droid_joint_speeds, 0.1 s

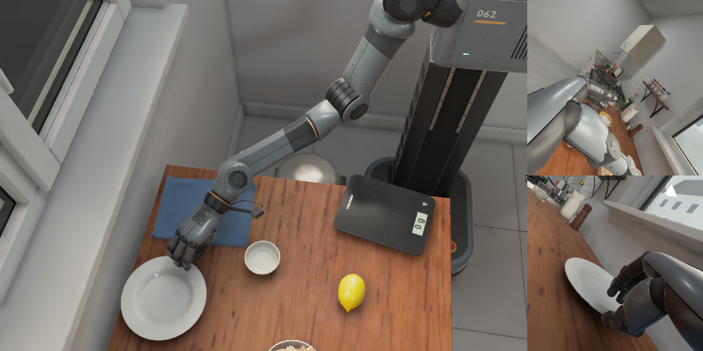R joints 13 14 53 66 -132 25 127, 578 -631 45, 45 -26 -85, 73 -43 52, 22, tips 17 28 124, 25 66 124, 6 66 125, -14 66 121. L joints 27 36 -9 121 -133 47 -89, 562 5 438, 28 -95 -13, -96 -28 -2, 96, tips 17 13 122, 29 -106 124, 6 -107 125, -18 -107 121. Torso joints 751. Camera 987 -324 1167, -50 -14 -85, -17 98 -6

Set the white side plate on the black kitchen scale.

[0.06, 0.12, -0.16, -0.49, 0.51, -0.33, -0.46, 0.78, 0.000, 0.000, 0.000, 0.000, 0.000, 0.000, 0.000, 0.000, 0.000, 0.000, 0.000, 0.000, 0.01, -0.01, -0.01, -0.02, 0.00, 0.00, 0.00, 0.00, 0.000, 0.000, 0.000, 0.000, 0.000, 0.000, 0.000, 0.000, 0.000, 0.000, 0.000, 0.000, 0.000]
